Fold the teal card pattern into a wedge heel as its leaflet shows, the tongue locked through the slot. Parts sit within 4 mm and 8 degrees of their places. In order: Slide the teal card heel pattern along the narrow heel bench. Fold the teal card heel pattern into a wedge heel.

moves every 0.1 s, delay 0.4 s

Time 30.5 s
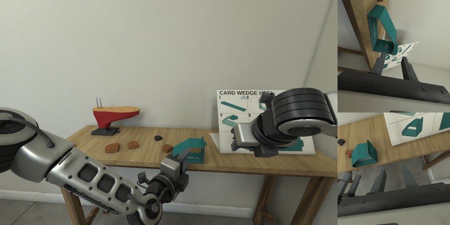C518 R556559338507574567600497494040e618515272 L516576347552501585502400500040e432528296

hold
hold
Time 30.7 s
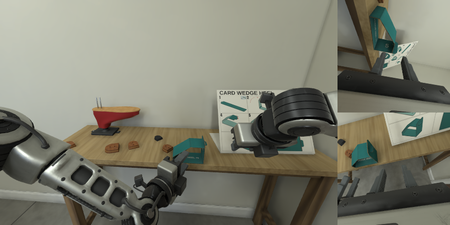C518 R556559338507574567600497494040e618515272 L516576346553501585502400500040e432528295

hold
hold
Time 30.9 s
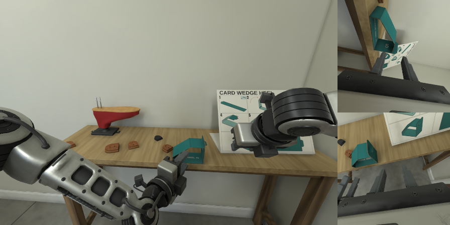C518 R556559338507574567600497494040e618515272 L516576346553501585502400500040e432528296

hold
hold
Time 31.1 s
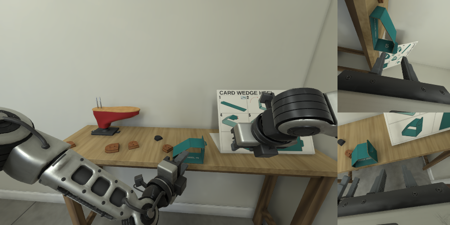C518 R556559338507574567600497494040e618515272 L516576346553501585502400500040e432528296

hold
hold
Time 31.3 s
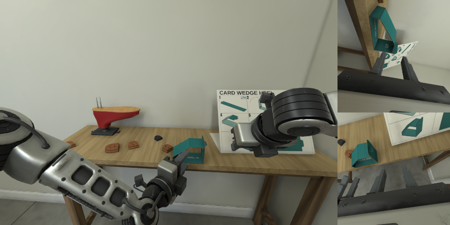C518 R556559338507574567600497494040e618515272 L516576346553501585502400500040e432528296

hold
hold
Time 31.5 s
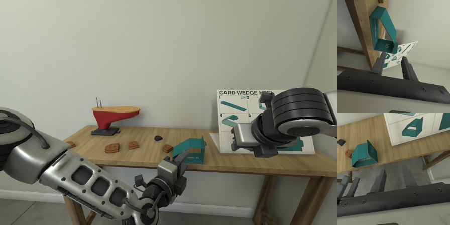C518 R556559338507574567600497494040e618515272 L516576346553501585502400500040e432528296

done
